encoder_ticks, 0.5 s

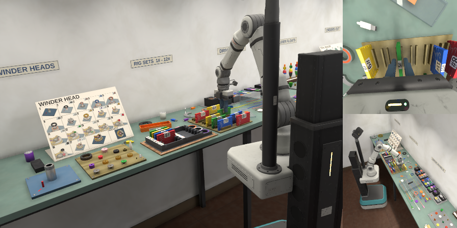R joints -3 22 113 0 45 75, 531 25 48, 0 0 -100, -95 -30 0, 21. Torso joints 383. Base. Camera -875 728 509, 93 -25 -28, -29 -95 -8
2015,2294,3334,2052,2565,2902,21,383,0,0,2048

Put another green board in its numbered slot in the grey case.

2015,2295,3334,2052,2564,2902,0,383,0,0,2048
